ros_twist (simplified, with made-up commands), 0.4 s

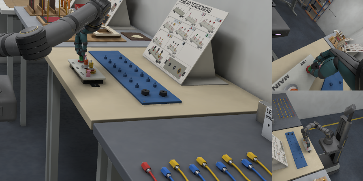R 425 71 67, 0 0 -100, -17 99 0, 18, tips 13 24 104, 20 55 105, 6 55 105. Base. Camera 35 -1536 470, 34 89 -31, 94 -33 8

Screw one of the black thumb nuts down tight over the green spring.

twist: {linear: {x: -0.001, y: 0.001, z: 0.002}, angular: {x: 0.00, y: 0.00, z: -1.96}}
gripper: {position: 0.003}
thumb: {thumb_x: 0.001, thumb_y: 0.003, thumb_z: 0.000}
index: {index_x: -0.002, index_y: -0.003, index_z: 0.001}
middle: {middle_x: -0.001, middle_y: -0.003, middle_z: 0.000}
cmd_vel: {linear: {x: 0.000, y: 0.000}, angular: {z: 0.000}}
